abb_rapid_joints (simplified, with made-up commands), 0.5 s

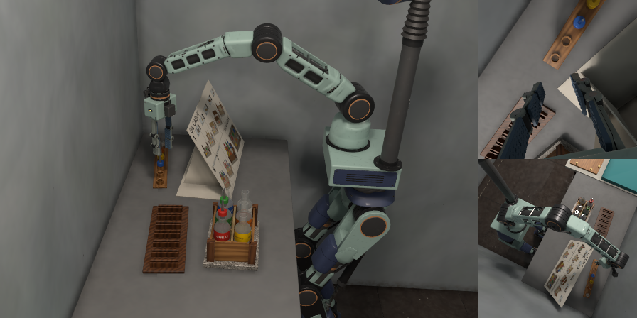R joints -12 51 -18 65 15 67 28, 656 31 168, -1 0 -100, -54 -84 1, 46. Torso joints 380. Base. Camera 347 1666 1110, 3 -86 -51, -100 -5 4
MoveAbsJ [-12.1,50.9,-17.6,64.5,14.7,67.2,27.7], v10, fine, tool0;
g_MoveTo 46.3;
Set_torso [379.7];
Set_base [0.0,0.0,0.0];

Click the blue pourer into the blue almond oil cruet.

MoveAbsJ [-2.9,59.9,-19.2,55.2,17.7,67.6,31.9], v300, fine, tool0;
Set_base [0.1,0.0,0.0];
